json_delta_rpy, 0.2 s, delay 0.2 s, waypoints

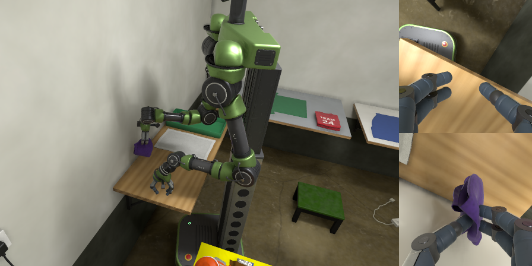R 463 -173 1000, 12 1 -99, -25 97 -2, 5, tips 0 1 144, 12 23 146, -12 23 146. L 315 150 912, 0 0 -100, 100 9 1, 36, tips 0 27 146, 12 -26 146, -12 -26 147. Base. Camera 191 1087 1959, -4 -82 -57, -100 0 7

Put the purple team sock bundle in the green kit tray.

{"right": {"position": {"x": 2.0, "y": -8.0, "z": 8.0}, "rotation": {"roll": 0.4, "pitch": -0.9, "yaw": -2.9}, "grip": 0.00, "thumb": {"thumb_x": 0.0, "thumb_y": 5.0, "thumb_z": -2.4}, "index": {"index_x": 0.0, "index_y": -5.2, "index_z": -1.2}, "middle": {"middle_x": 0.0, "middle_y": -3.8, "middle_z": -1.2}}, "left": {"position": {"x": 0.1, "y": 0.2, "z": 0.3}, "rotation": {"roll": -0.2, "pitch": 0.0, "yaw": -0.3}, "thumb": {"thumb_x": 0.0, "thumb_y": 0.0, "thumb_z": -0.5}, "index": {"index_x": 0.0, "index_y": 0.3, "index_z": 0.4}, "middle": {"middle_x": 0.0, "middle_y": 0.1, "middle_z": 0.1}}, "base": {"forward": -0.2, "left": -0.1, "turn_left": 0.0}}
